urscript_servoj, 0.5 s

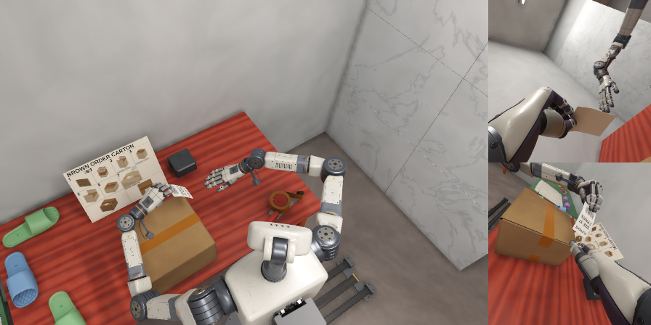R joints 78 45 -87 96 102 -44 -31, 561 -86 251, 4 13 -99, 31 94 14, 30, tips 55 104 75, 27 144 97, 4 154 102, -18 145 98, -40 123 85. L joints 30 35 -14 88 -56 60 96, 600 164 354, 41 -75 -51, 0 56 -83, 0, tips 16 -42 124, 21 -53 125, 4 -51 125, -12 -45 120, -28 -49 109. Torso joints 791. Base. Camera -213 269 1724, 48 -27 -83, -47 -88 2
servoj([1.3551, 0.7921, -1.5153, 1.6781, 1.7854, -0.7708, -0.5378]) # right
rq_move(176) # right
set_thumb([0.055, 0.104, 0.075]) # right
set_index([0.027, 0.144, 0.097]) # right
set_middle([0.004, 0.154, 0.102]) # right
set_ring([-0.018, 0.145, 0.098]) # right
set_little([-0.040, 0.123, 0.085]) # right
servoj([0.5274, 0.6046, -0.2395, 1.5284, -0.9813, 1.0517, 1.6842]) # left
rq_move(255) # left
set_thumb([0.016, -0.042, 0.124]) # left
set_index([0.021, -0.053, 0.125]) # left
set_middle([0.004, -0.051, 0.125]) # left
set_ring([-0.012, -0.045, 0.120]) # left
set_little([-0.028, -0.049, 0.109]) # left
set_torso([0.791])
set_base([0.000, 0.000, 0.0000])

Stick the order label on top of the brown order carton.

servoj([1.3534, 0.7997, -1.5138, 1.6817, 1.7887, -0.7713, -0.5428]) # right
set_index([0.026, 0.144, 0.097]) # right
set_middle([0.004, 0.153, 0.103]) # right
set_ring([-0.018, 0.144, 0.098]) # right
set_little([-0.040, 0.122, 0.085]) # right
servoj([0.5290, 0.6038, -0.2450, 1.5372, -0.9877, 1.0441, 1.6908]) # left
rq_move(254) # left
set_thumb([0.017, -0.052, 0.120]) # left
set_index([0.020, -0.045, 0.122]) # left
set_middle([0.004, -0.046, 0.122]) # left
set_ring([-0.012, -0.046, 0.121]) # left
set_little([-0.028, -0.048, 0.109]) # left
set_base([-0.006, 0.069, 0.0844])
